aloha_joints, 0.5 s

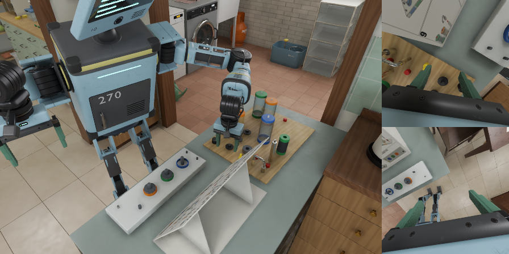R joints 131 65 -83 113 -70 110 -127, 391 -331 1183, 0 0 -100, 0 -100 0, 110. L joints 91 57 -84 110 79 -85 -8, 445 290 908, 0 0 -100, -87 -50 0, 66. Torso joints 467. Base. Camera 1023 -263 1650, -65 42 -63, 56 83 -2
[1.593, 1.000, -1.465, 1.920, 1.371, -1.489, -0.133, 0.60, 2.287, 1.129, -1.452, 1.973, -1.216, 1.928, -2.225, 1.00, 0.467, 0.000, 0.000, 0.000]

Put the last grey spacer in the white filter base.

[1.559, 1.144, -1.470, 1.740, 1.396, -1.393, -0.119, 0.60, 2.288, 1.129, -1.451, 1.973, -1.215, 1.929, -2.225, 1.00, 0.467, 0.000, 0.000, 0.000]
